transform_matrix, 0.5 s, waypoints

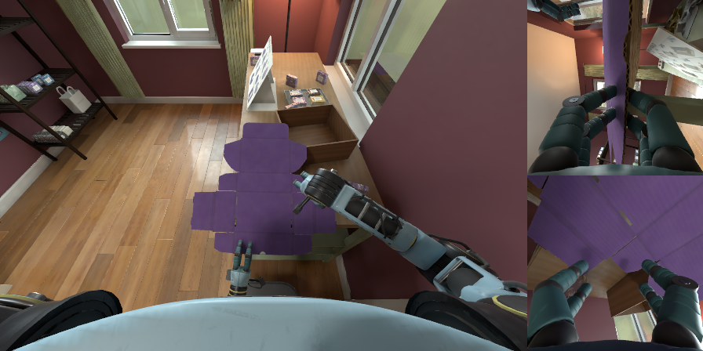R 435 -165 953, 48 -14 -87, 64 73 24, 70, tips 19 -43 131, 19 43 131, -19 43 131, -19 -43 131. L 295 68 794, 96 -12 26, 26 0 -96, 0, tips 19 8 131, 19 -4 128, -19 -4 129, -19 8 131. Base. Head 0 54. Camera 124 -1 1477, 58 0 -81, 0 -100 0
right matrix: -0.600 0.639 0.481 0.435 0.669 0.731 -0.137 -0.165 -0.439 0.240 -0.866 0.953; gripper: 0.070; thumb: 0.019 -0.043 0.131; index: 0.019 0.043 0.131; middle: -0.019 0.043 0.131; ring: -0.019 -0.043 0.131
left matrix: -0.120 0.263 0.957 0.295 -0.992 0.002 -0.125 0.068 -0.035 -0.965 0.261 0.794; gripper: 0.000; thumb: 0.019 0.008 0.131; index: 0.019 -0.004 0.128; middle: -0.019 -0.004 0.129; ring: -0.019 0.008 0.131
base: 0.000 0.000 0.000
head: 0.001 0.951

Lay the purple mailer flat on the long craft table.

right matrix: -0.703 0.306 0.643 0.422 0.327 0.941 -0.089 -0.083 -0.632 0.148 -0.761 0.940; index: 0.019 0.044 0.131
left matrix: -0.113 0.268 0.957 0.296 -0.993 -0.003 -0.117 0.068 -0.028 -0.963 0.266 0.794; thumb: 0.019 -0.014 0.119; index: 0.019 0.030 0.098; middle: -0.019 0.030 0.099; ring: -0.019 -0.024 0.109
